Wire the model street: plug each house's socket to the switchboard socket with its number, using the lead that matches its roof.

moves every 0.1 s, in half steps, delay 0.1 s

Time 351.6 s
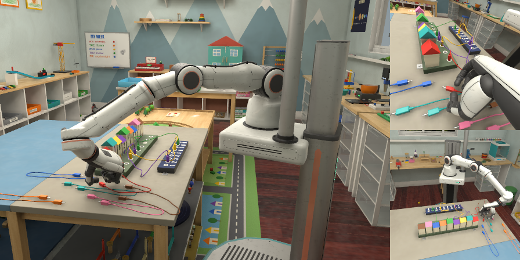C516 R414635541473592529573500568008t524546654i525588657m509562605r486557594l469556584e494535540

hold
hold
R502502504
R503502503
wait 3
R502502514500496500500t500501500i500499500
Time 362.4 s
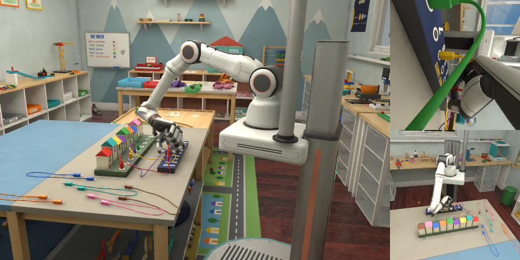C516 R474628604497557418598486487000t524551654i527580657m509564589r485562579l469560572e500516624

Rt501509496i501491495
Rt502511495i502489494
Rt502512495
Rt502509496i502491496
hold
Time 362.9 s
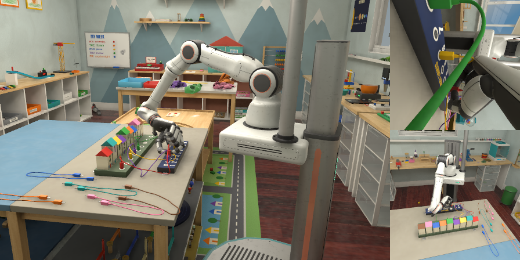C516 R474628604497557418598486487000t524552654i526580657m509564589r485562579l469560572e500516624

Rt502511495i502489495
R498504501i502489494
hold
R497506499
hold
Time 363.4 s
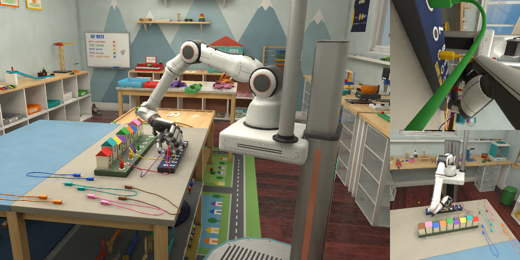C516 R474629604497557418598486487000t524552654i527580656m509564589r485562579l469560572e500516624

R498506501
hold
hold
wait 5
R498502501
hold
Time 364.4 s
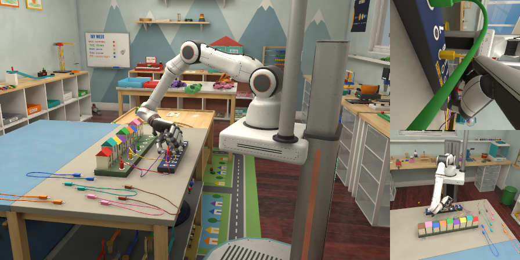C516 R474629603497557418598486487000t524552654i527580656m509564589r485562579l469560572e500516623

R498504501
R498506501
R499506498
R498506496
R497508499
